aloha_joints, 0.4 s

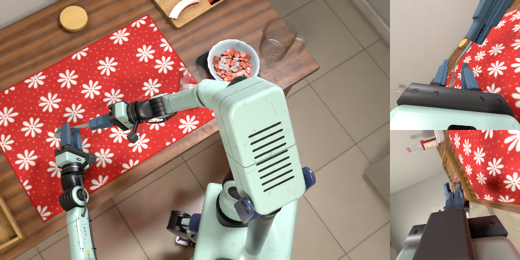R joints 10 0 -10 131 116 35 -59, 409 -251 202, 86 31 -40, -42 -1 -91, 2. L joints 14 73 68 85 138 -5 -101, 478 -223 178, 33 -93 -15, -58 -7 -81, 32. Torso joints 266. Camera 128 215 1658, -1 -33 -94, -98 -19 8
[0.240, 1.271, 1.182, 1.483, 2.417, -0.096, -1.758, 0.34, 0.176, 0.002, -0.181, 2.278, 2.018, 0.602, -1.032, 0.02, 0.266]

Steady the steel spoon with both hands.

[0.298, 1.241, 1.195, 1.552, 2.414, -0.088, -1.748, 0.34, 0.175, 0.001, -0.181, 2.279, 2.019, 0.602, -1.033, 0.00, 0.266]
